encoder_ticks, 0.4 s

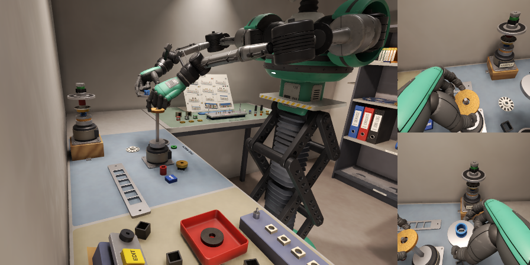R joints 81 82 -94 108 71 -27 66, 523 -300 245, 18 56 -81, 95 -31 0, 34, tips 14 14 124, 14 81 125, 6 45 63, -10 43 56, -22 42 51. L joints 84 6 -100 84 -143 62 -59, 525 -165 216, 13 -47 -87, -97 -26 0, 32, tips 16 -14 124, 15 -77 125, 6 -44 64, -10 -42 58, -22 -41 52. Torso joints 349. Base. Camera 798 660 408, -46 -83 -31, -88 47 5
2968,2982,975,3281,2858,1741,2803,34,14,14,124,14,81,125,6,45,63,-10,43,56,-22,42,51,3001,2116,916,3008,424,2758,1374,32,16,-14,124,15,-77,125,6,-44,64,-10,-42,58,-22,-41,52,349,0,0,2048

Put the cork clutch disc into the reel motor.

2969,2982,975,3281,2859,1741,2802,19,16,38,119,18,57,121,6,45,63,-10,43,56,-22,42,51,2958,2101,885,2970,375,2722,1401,17,16,-22,123,16,-70,125,6,-44,64,-10,-42,57,-21,-40,53,349,0,0,2048
